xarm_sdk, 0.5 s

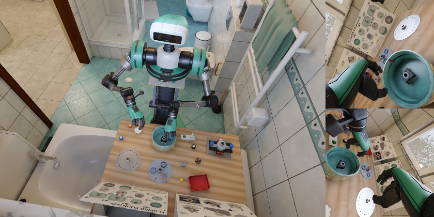R 474 -131 224, 34 -5 -94, 61 77 19, 38, tips 15 20 124, 24 73 125, 6 73 125, -10 40 66, -21 39 60. L 462 84 124, 16 28 -95, -95 30 -7, 46, tips 15 -16 124, 23 -77 126, 6 -77 126, -10 -40 66, -22 -40 59. Base. Camera 1046 75 1220, -59 -6 -81, -14 99 3
right.set_servo_cartesian([474.0, -130.7, 224.4, 168.8, 17.1, 138.5])
right.set_gripper_position(336)
right.move_thumb(15.0, 20.4, 124.4)
right.move_index(23.6, 73.3, 125.4)
right.move_middle(6.3, 73.4, 125.3)
right.move_ring(-9.7, 40.1, 66.5)
right.move_little(-20.9, 39.1, 59.6)
left.set_servo_cartesian([462.2, 83.9, 123.9, -175.8, 18.0, -106.5])
left.set_gripper_position(407)
left.move_thumb(14.9, -16.1, 124.4)
left.move_index(23.5, -77.0, 125.7)
left.move_middle(5.8, -77.0, 125.6)
left.move_ring(-10.1, -40.2, 65.6)
left.move_little(-21.9, -39.6, 59.2)
base.move(0.0, 0.0, 0.0)

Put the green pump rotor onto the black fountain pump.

right.set_servo_cartesian([429.1, -26.7, 221.4, 171.8, 18.8, 160.8])
right.set_gripper_position(338)
right.move_thumb(15.2, 20.7, 124.4)
right.move_index(23.8, 72.5, 125.6)
right.move_middle(6.2, 73.6, 125.4)
right.move_ring(-9.8, 40.2, 66.8)
right.move_little(-21.4, 39.1, 59.5)
left.set_servo_cartesian([488.2, 191.0, 193.6, -170.0, 16.1, -115.4])
left.move_thumb(15.0, -15.5, 124.4)
left.move_middle(5.8, -77.1, 125.6)
left.move_ring(-10.1, -40.2, 65.2)
left.move_little(-20.9, -38.6, 60.0)
